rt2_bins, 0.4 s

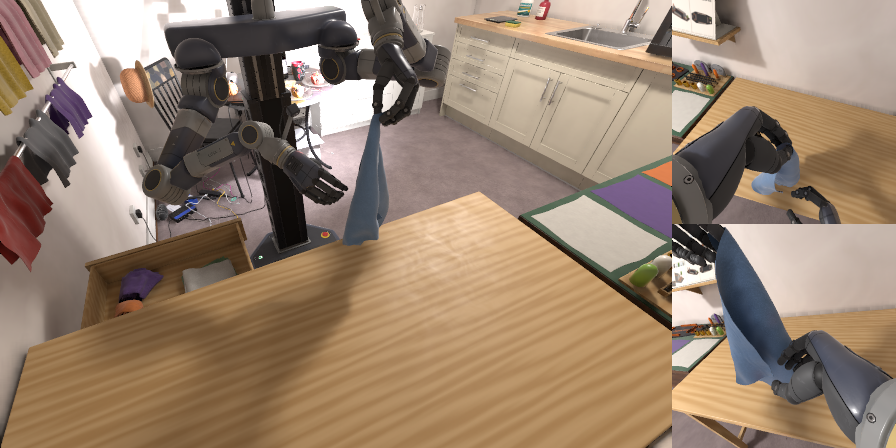R 496 8 996, 20 75 -64, 98 -13 15, 25, tips 15 27 125, 21 67 125, 4 67 125, -13 68 122, -28 70 109. L 564 71 1188, 22 -61 -76, -86 -48 14, 0, tips 15 -43 122, 20 -56 124, 4 -58 124, -13 -54 122, -28 -56 109. Base. Camera 1077 -262 1449, -68 30 -67, 43 90 -3

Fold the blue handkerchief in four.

0 133 139 129 144 129 115 191 128 128 128 128 128 128 128 127 128 128 128 128 128 128 128 128 128 128 128 128 128 255 128 128 128 128 128 128 128 128 128 128 128 128 128 128 128 128 128 128
